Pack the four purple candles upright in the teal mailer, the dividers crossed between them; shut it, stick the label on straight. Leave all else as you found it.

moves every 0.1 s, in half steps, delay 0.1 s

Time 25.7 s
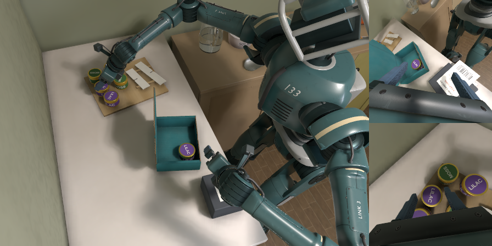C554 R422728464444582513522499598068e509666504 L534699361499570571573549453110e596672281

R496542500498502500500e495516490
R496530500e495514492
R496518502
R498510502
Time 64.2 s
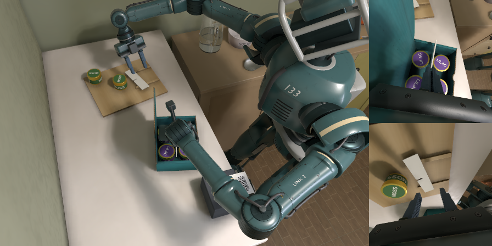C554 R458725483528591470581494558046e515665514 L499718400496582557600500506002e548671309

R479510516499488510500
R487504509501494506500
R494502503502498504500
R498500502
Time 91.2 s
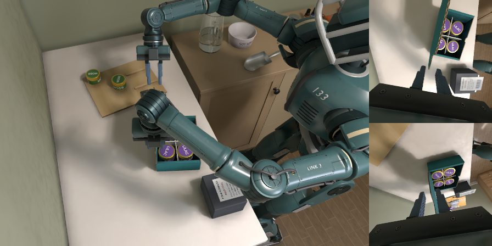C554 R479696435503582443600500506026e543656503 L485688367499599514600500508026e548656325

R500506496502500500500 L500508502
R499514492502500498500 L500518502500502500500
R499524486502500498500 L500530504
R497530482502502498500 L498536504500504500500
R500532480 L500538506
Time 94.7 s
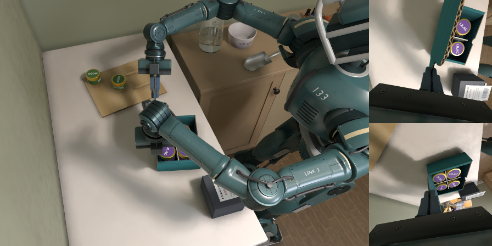C554 R480706429496583444600501494003e543658503 L486700369496599513599502516002e549663321

R514502499500536504500 L516500503501464506500
R514502499500536504500 L514500503501464506500
R514502497500536504500 L514502505501464506500
R514504497500536504500e519472518 L514502505503464506500
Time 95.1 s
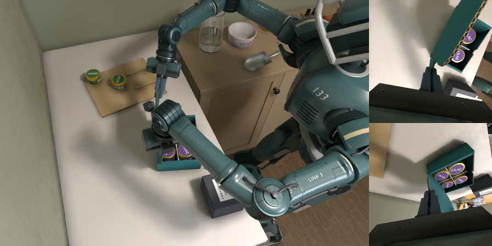C554 R483706428478582446595505469003e548655510 L489700369488599512591506541002e552664316

R514504497500536506500 L514502505503464506500
R514504495498536506500 L513502507503464506500
R514506495498536506500 L513502507503464506500
R514506495498536506500 L513504507505464508500
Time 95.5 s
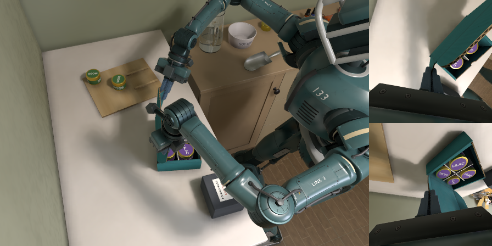C554 R486706427460579453583509445003e552649513 L492701370480597510577509563002e553664312

R512506495496536504500 L513504509505464508500
R512508495496536504500 L511504509505464506500
R511508493496536506500 L511504509505464506500
R511508493496536506500e488494481 L511504509507464509500
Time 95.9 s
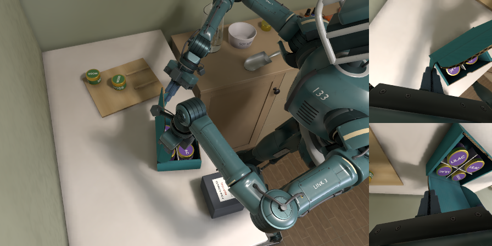C554 R489707426445575462566511426003e552647512 L495702372472596507557511582002e555665310

R511508493496536506500 L511504511507464509500
R509508493496538506500 L509504511507464507500
R509508493494538505500 L509504511507464507500
R507510493494536505500 L509504511507466509500
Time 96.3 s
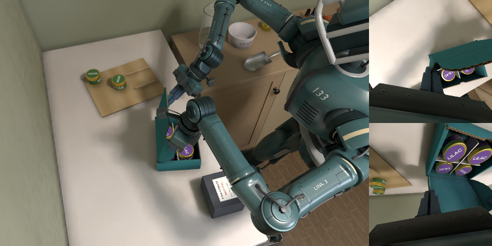C554 R491707424433569475543509410003e548648508 L497702374465594503533509594002e555666310

R507510493493534507500 L509504511509466509500
R507510493493536507500 L509506511509466509500
R505510492491536507500e472510454 L509506511509466511500
R507512493491534509500e474510456 L509506511509468513500
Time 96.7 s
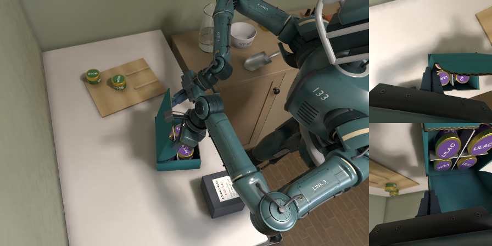C554 R493708422423563488519505402003e543650500 L499704376458591499508505600002e555667310

R508514495493530515500 L513510511511472517500
R510518497494524522500 L515514509508478523500e507510493
R512522499496514528500 L520520506504488528500
R514526503497506532500 L522524502501496532500
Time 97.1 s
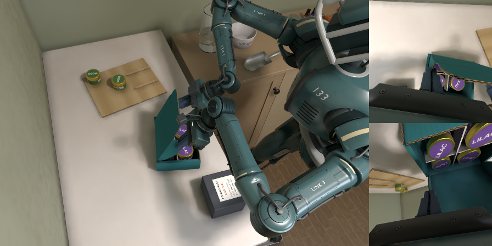C554 R496711421413549497503500400003e538656492 L502706378443582496492499600002e556670309

R516526505501502534500 L524526500499500534500
R516526505501500532500e486534471 L522526500497502532500
R512522505502498524500e492530475 L518522499498504526507
R508516503504498518500e494522481 L514516499498504520500
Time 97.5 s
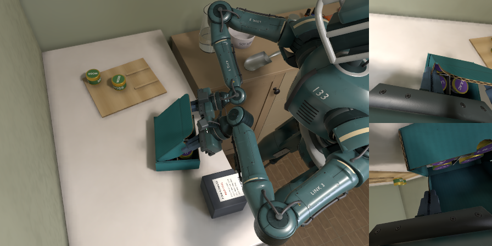C554 R500715422404526495505500400003e536663487 L506711378425566495493499600002e558675306

R504510502
L504502498500502502500
hold
hold
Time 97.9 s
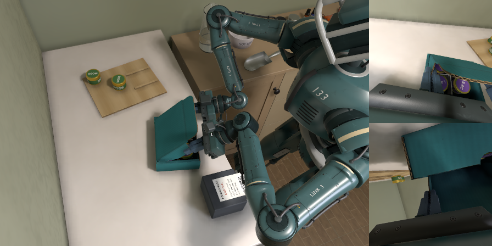C554 R500717422403522495506501400003e535665486 L507713378422562496494500600003e558676306

L502500500
hold
hold
R498502502500502500490 L502500500500500500519
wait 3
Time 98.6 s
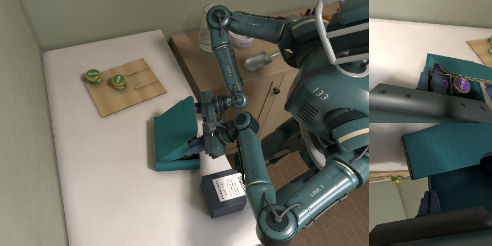C554 R500717422403522494507501400003e535665487 L508712378422562496494500600020e558676306

hold
hold
L504498500
L512490501
L524480502498502500500
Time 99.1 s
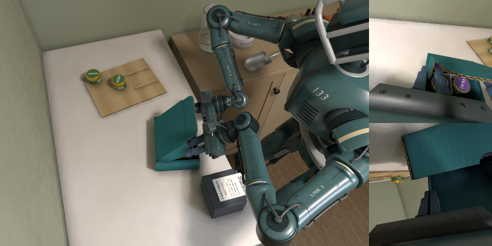C554 R500717422403522494507501400002e535665487 L508712378422562496494500600022e558676306

L534470503498504500500
L538462505496510500500
L535460509494518500500e505466488
L529460512490526497500
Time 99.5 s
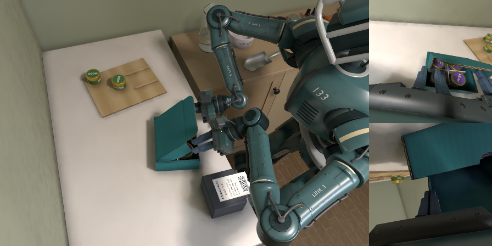C554 R500717422403522494506501400002e535665486 L516706379422562499500502600022e559672304

R500502502502502498500 L523460514490532497500
L517460517490536497534
L515464517490536497500
L510464519490536499500
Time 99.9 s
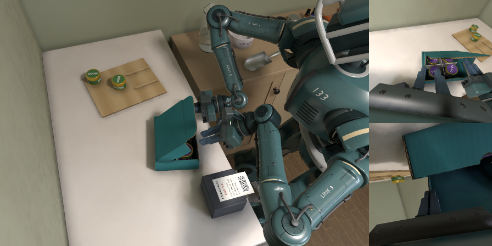C554 R500716422403522494506501400002e536665487 L520697382424564513524509597029e562665300

L504466520490536499500
L498470520490536497500
L494472520490536497500
L490474521490536497500
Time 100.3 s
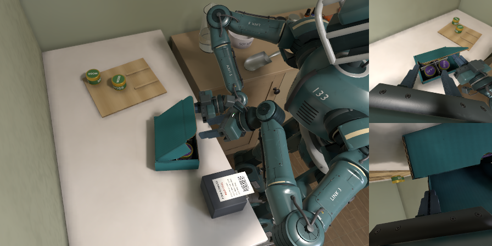C554 R500716422403522494506501400002e536665487 L521690386430566527548516586056e566661297

L484476521490536497500e506480497
L480478522490536497500
L476480522490536497500
L472484522490536497500
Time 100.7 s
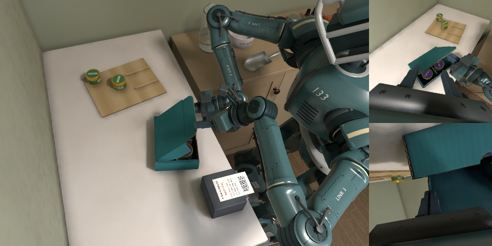C554 R500716422403522494506501400002e536665487 L518685391440570539569520569056e566658297

L466488521490536495500
L462492521492536495500
L462498523492536497500
L464504521492536497500
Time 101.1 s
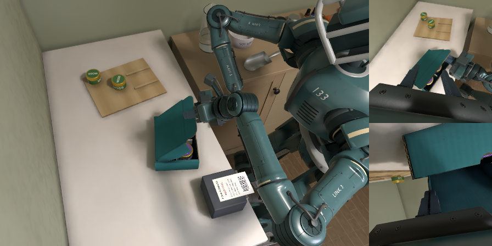C554 R500716422403522494506501400002e536665487 L511682395454575549585521548056e562658301

L466508521492538497500
L470512522492538497500
L478518522492536497500
L484518519494532500500
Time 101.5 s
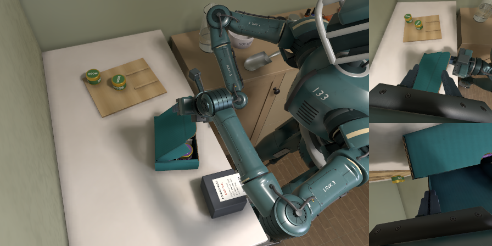C554 R500716422403522494506501400002e535665487 L504684400470578554595521522056e556660308

L491514513496522502500
L497508508498514502500
L500504504498508500500
hold
